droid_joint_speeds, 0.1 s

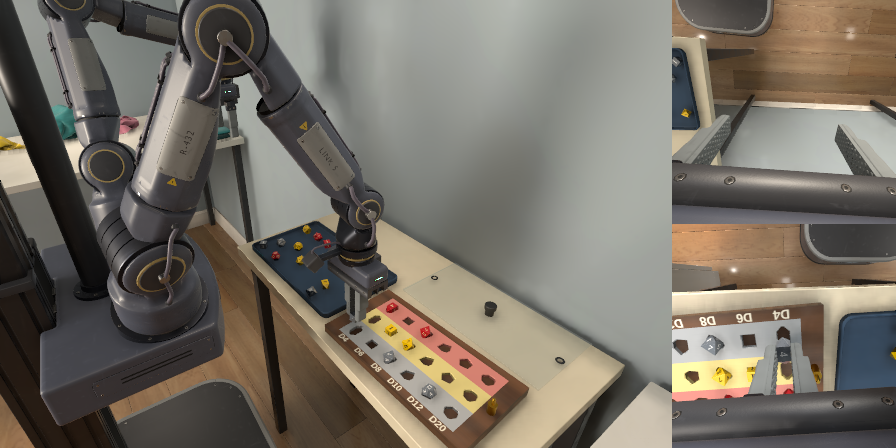R joints -6 24 -28 120 -15 33 -12, 364 -315 846, -1 0 -100, -9 100 0, 13. L joints -12 2 -20 103 -20 73 -3, 371 329 1039, 0 0 -100, 0 100 0, 110. Torso joints 486. Base. Camera 32 -793 1363, 46 74 -49, 84 -53 -2

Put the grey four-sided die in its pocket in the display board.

[0.20, 0.19, 0.10, 0.02, 0.07, -0.28, -0.13, 1.00, 0.00, 0.00, 0.00, 0.00, 0.00, 0.00, 0.00, 0.00, 0.000, 0.000, 0.000, 0.00]
